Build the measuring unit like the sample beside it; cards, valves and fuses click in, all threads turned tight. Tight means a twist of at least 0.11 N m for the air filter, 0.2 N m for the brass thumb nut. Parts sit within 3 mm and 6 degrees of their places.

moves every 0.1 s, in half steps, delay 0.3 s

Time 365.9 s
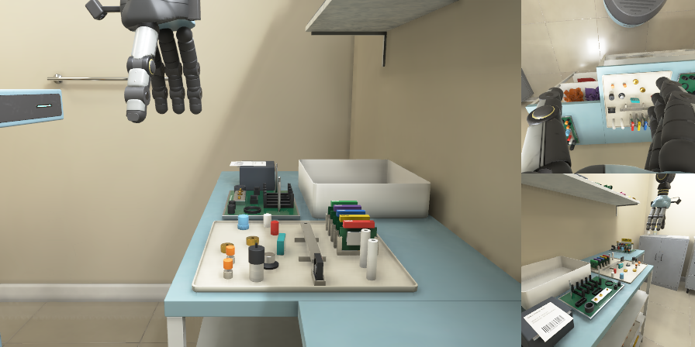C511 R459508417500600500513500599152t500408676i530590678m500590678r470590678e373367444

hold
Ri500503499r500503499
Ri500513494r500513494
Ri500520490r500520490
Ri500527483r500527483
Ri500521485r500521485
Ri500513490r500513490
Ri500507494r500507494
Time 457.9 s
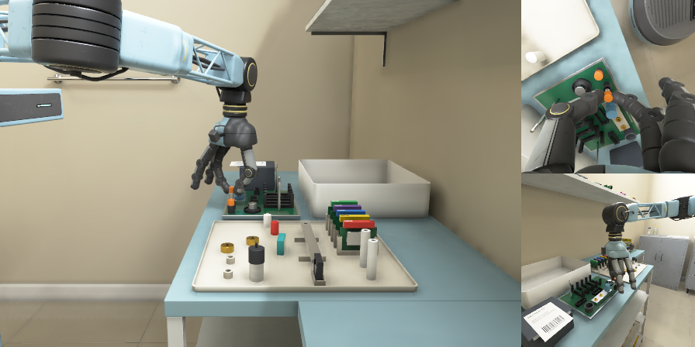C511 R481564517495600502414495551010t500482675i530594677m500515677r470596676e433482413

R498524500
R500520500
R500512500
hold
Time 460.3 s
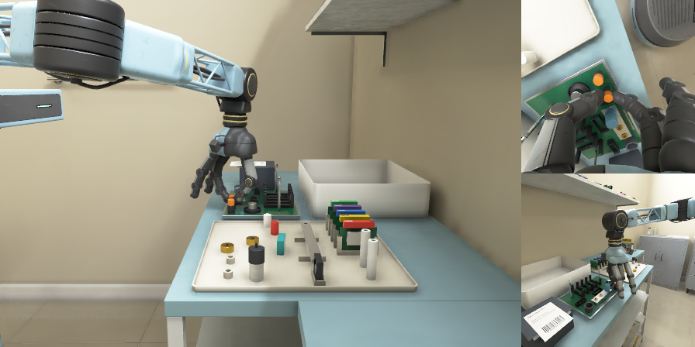C511 R481570517495600502413495550012t500481675i530595676m500517678r470595676e433485414

R500496500500504500500t500493500i500510495m500506500r500510495
R500492500t500492501i500517491m500507501r500517491
R500486500t500495501i500517490m500505501r500519488
R500476500i500516489r500515489
R500468500i500513490r500513490e500486498
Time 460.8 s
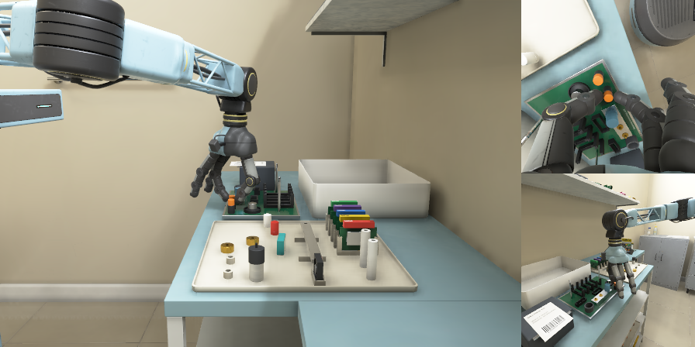C511 R481569517495600502414495551021t500477675i530600674m500521677r470601674e433484414

R506466492500496500500i500510492r500509493e497486495
R514470480500490500500r500505496e494484491
R526478463500482500500i500503497r500502498e493490485
R536488451500474500500
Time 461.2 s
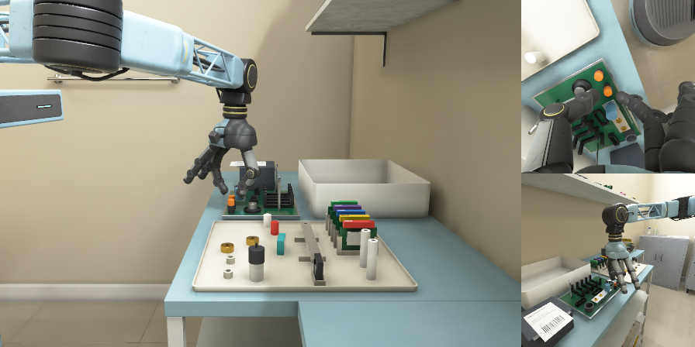C511 R481563516496600502414495550027t500474676i530622660m500524678r470622659e433481413

R546494440500470500500r500501499
R547500436500468500500
R547504436500468500500
R547508438500468498500e490506484
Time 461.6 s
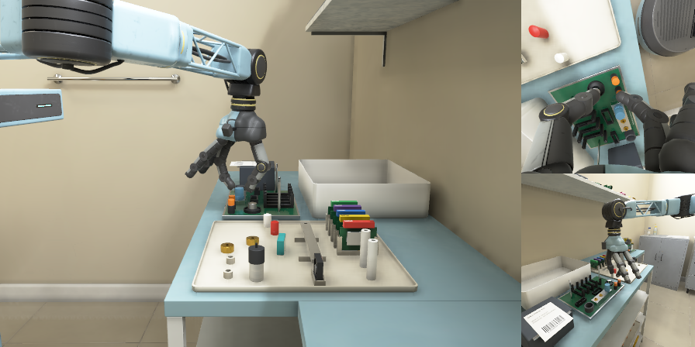C511 R487559508495600501407495537027t500474676i530624657m500524678r470624657e431479410

R543512445500472498500
R534516453500476498500
R525520466500482498500
R517522478500488498500
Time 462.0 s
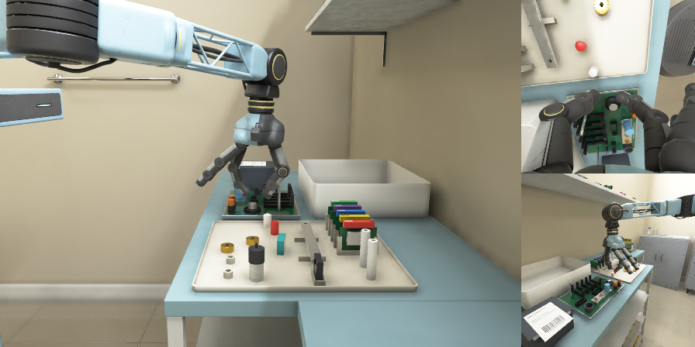C511 R497561495495600501401495513027t500474676i530624657m500524678r470624657e428479407

R509514488
hold
hold
hold
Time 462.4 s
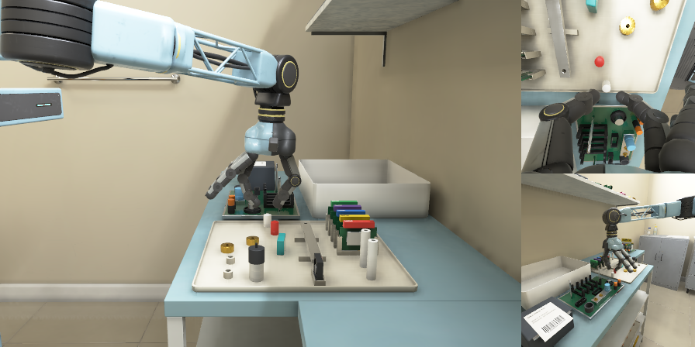C511 R502565488495600500400495501027t500474676i530624657m500524678r470624657e426481405

hold
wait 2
R500522502
R500540502498500502500
R500540500e503526505
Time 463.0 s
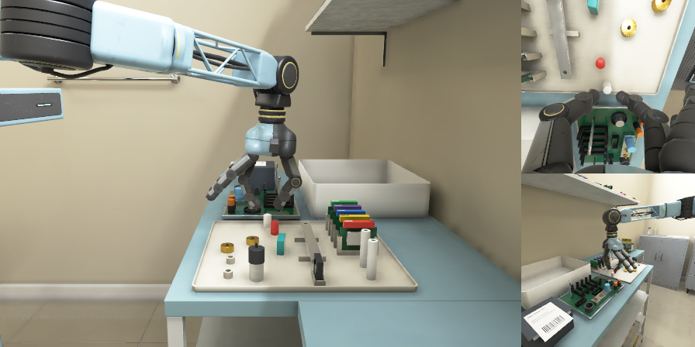C511 R502565488496600500400496501027t500474676i530624657m500524678r470624657e426481405

R500526500
hold
hold
hold
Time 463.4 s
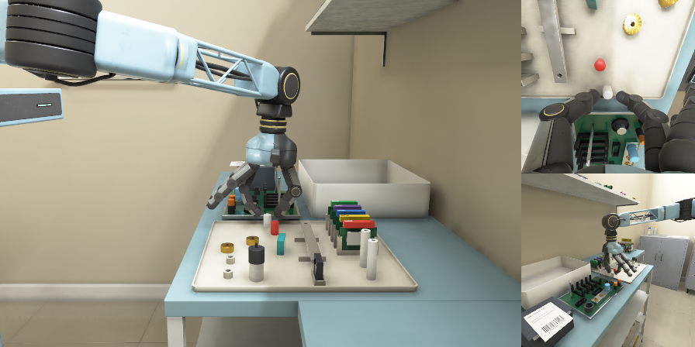C511 R503571488494600499400494501027t500474676i530624657m500524678r470624657e427484406

R500500500
Rt500501500m500498500
Rt500505500m500495500
Rm500495500
Rt500505500m500495500
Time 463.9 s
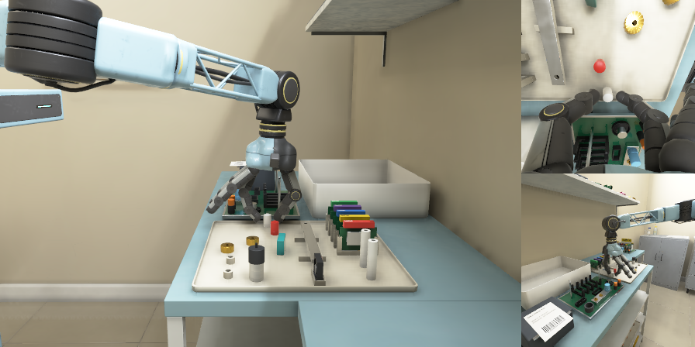C511 R502573488495600499400495501027t500474676i530624657m500524678r470624657e427485406

Rt500505500m500495500
Rt500504500m500495500
Rt500501500m500498499
Rt500504498i500497503m500491496r500497502
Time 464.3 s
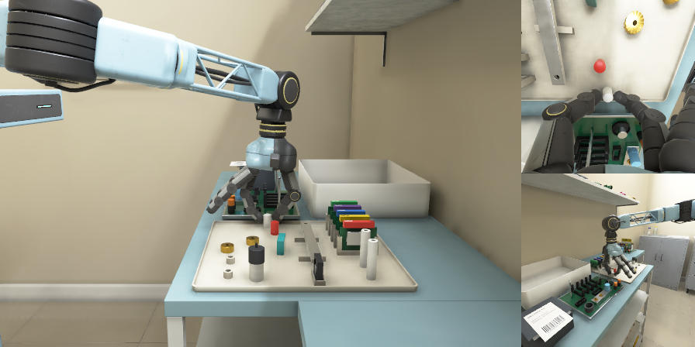C511 R502573488495600499400495501017t500479676i530624657m500519678r470624657e427485406

Rt500509496i500494505m500484493r500493506
Rt500513494i500493506m500480491r500492506
R500498500t500512495i500492506m500481492r500492506
R498482502t500512495i500492506m500481492r500492506
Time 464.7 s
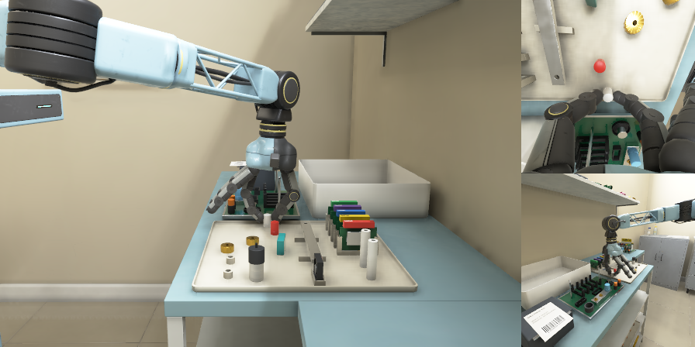C511 R502573488495600499400495501013t500480676i530623658m500517678r470622659e427485406

R497464507i500492506r500492505
R494452518i500492505r500492505
R492448535i500492505r500492505
R484450557i500492505r500492504e521478520
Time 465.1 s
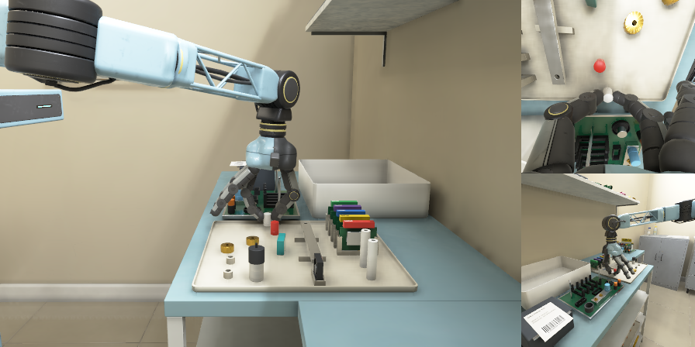C511 R502571488495600499400495502012t500481675i530615665m500516677r470614665e427485406

R478456575i500492505r500492504e526482531
R475466588i500492504r500493504e532486540
R472476595e537490547
R473486597i500496502r500495503e537498553
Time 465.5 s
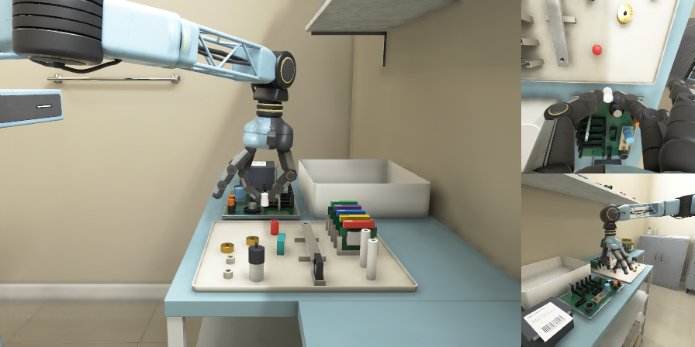C511 R500561495495600499400495501012t500481675i530605671m500516677r470604671e429479409

R473492597i500497501e535502554
R471500597
R472504595
R473510588
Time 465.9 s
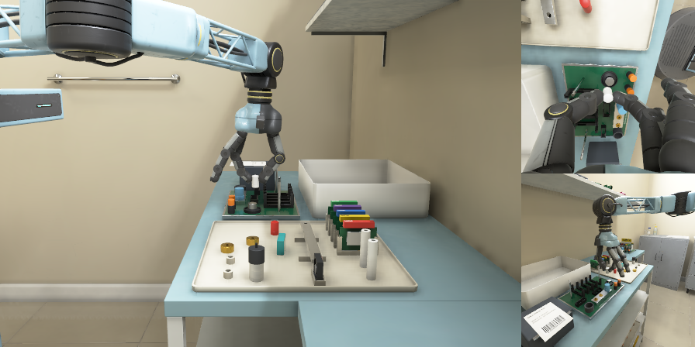C511 R494555518495600499400495502012t500481675i530597676m500516677r470596676e439477422

R478516581
R481522570
R484526557e518528543
R488528538
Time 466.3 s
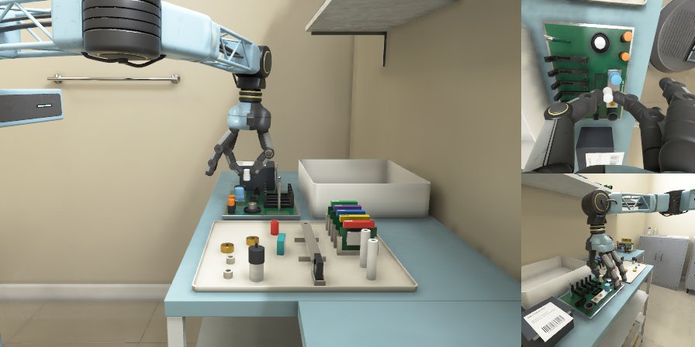C511 R489556535495600499400495502012t500481675i530595676m500516677r470594676e444476432

R493528522
R496518509500498500500
hold
hold
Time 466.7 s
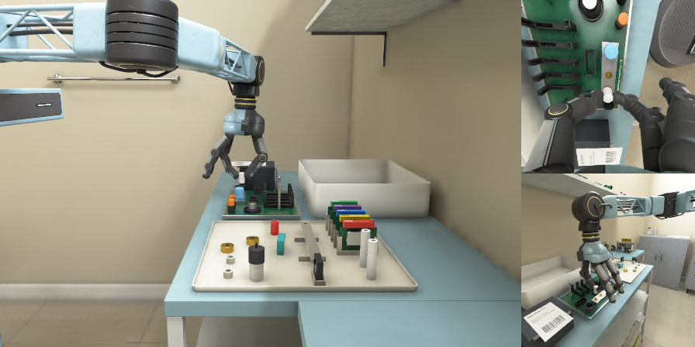C511 R486562548495600499400495502012t500481675i530595676m500516677r470594676e449481442

hold
hold
hold
hold
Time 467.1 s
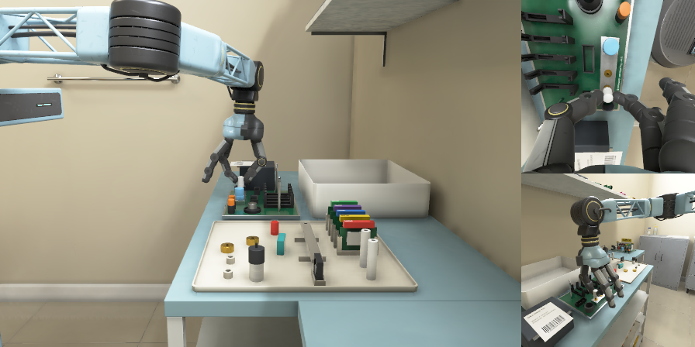C511 R485564549494600499400494501012t500481675i530595676m500516677r470594676e449482443

R498502500502502500500
R498506500504502499500
R500508500
R500508500
R500508500
R500508500
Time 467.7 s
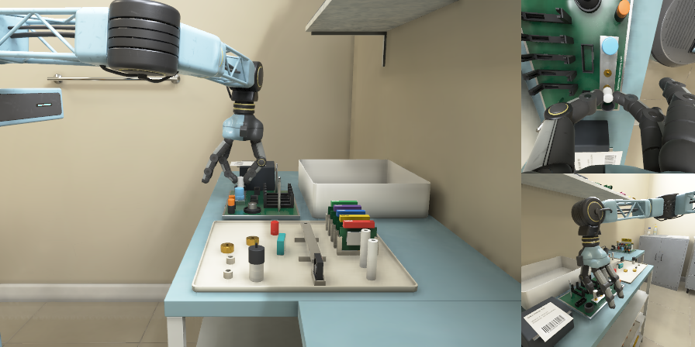C511 R485565549495600501400495502012t500481675i530595676m500516677r470594676e448483442

R500508500
R500508500
hold
hold
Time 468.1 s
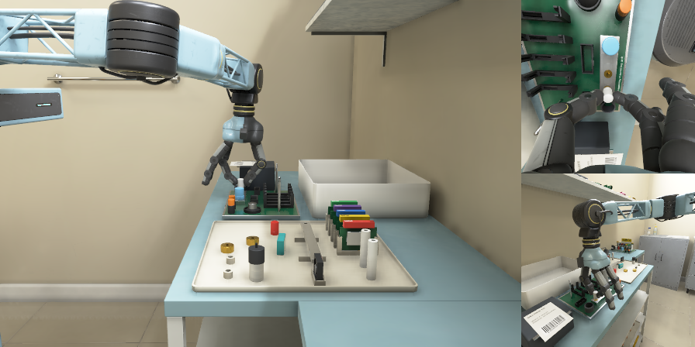C511 R485566549495600501400495501012t500481675i530595676m500516677r470594676e448483442

R500514500t500519492i500503499m500469485r500503499
R500520500502500500500t500528486m500457475
R500526498t500528486i500501500m500457474r500501499
R500528498i500499501r500498500
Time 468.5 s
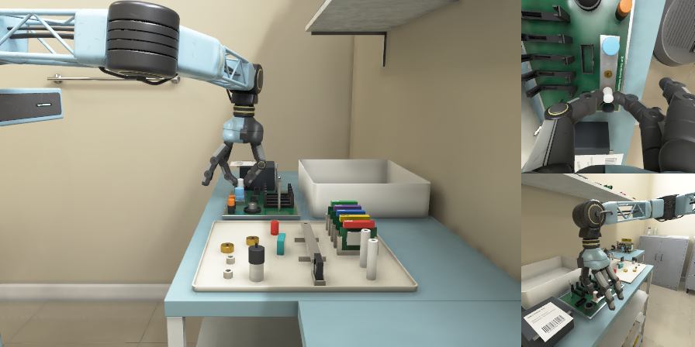C511 R485566549495600501400495501011t500481675i530595676m500516677r470595676e448483442

R500526500i500498501m500456474
hold
R500512500
R500502500
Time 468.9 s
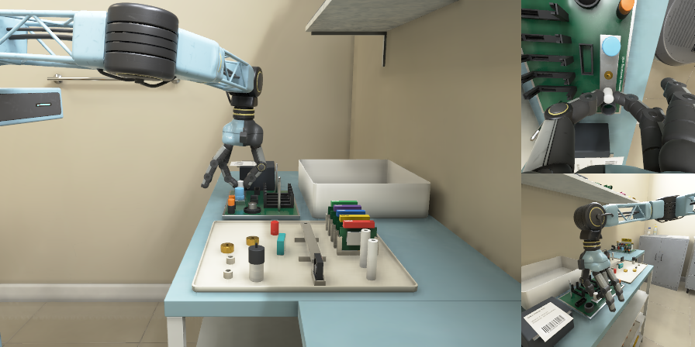C511 R485568549495600502400495501010t500483674i530597676m500516676r470596676e448484441

R498498500e500506500
R500494500
hold
hold
